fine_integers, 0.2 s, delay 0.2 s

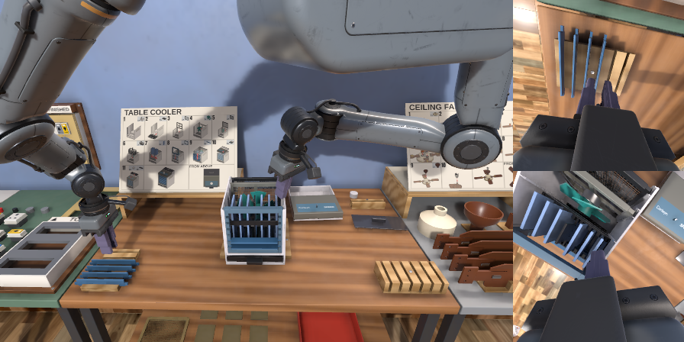R 305 -24 205, 24 9 -97, 36 -93 0, 0. L 430 446 77, 0 0 -100, 91 -41 0, 15. Base. Camera -309 277 608, 84 -32 -44, -36 -93 -3
30532,-2419,20512,-30154,-5681,-3990,0,42974,44564,7668,26333,17105,8,1491,0,0,0

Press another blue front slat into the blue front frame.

30437,-2535,19818,-30155,-5654,-3966,0,42830,44522,3314,26332,17109,18,1491,-6,0,1
